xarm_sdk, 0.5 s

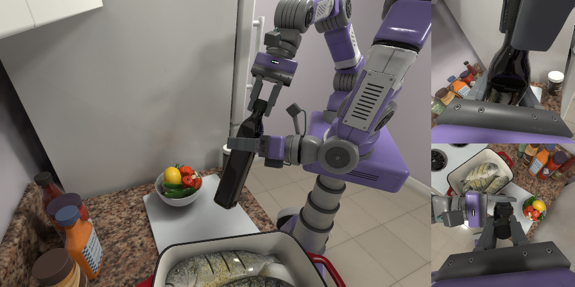R 298 385 358, 13 48 -87, 99 0 15, 31. L 332 427 272, 97 -12 -22, -22 -84 -50, 56. Camera 210 878 567, 32 -78 -54, -92 -39 2
right.set_servo_cartesian([297.8, 385.4, 357.6, 170.2, -28.3, 94.8])
right.set_gripper_position(283)
left.set_servo_cartesian([331.8, 427.5, 271.7, -114.2, -57.1, -76.3])
left.set_gripper_position(510)

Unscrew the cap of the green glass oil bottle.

right.set_servo_cartesian([297.4, 384.2, 359.5, 150.7, -5.0, 156.2])
right.set_gripper_position(0)
left.set_servo_cartesian([331.4, 427.3, 272.3, -114.0, -56.8, -76.7])
left.set_gripper_position(423)
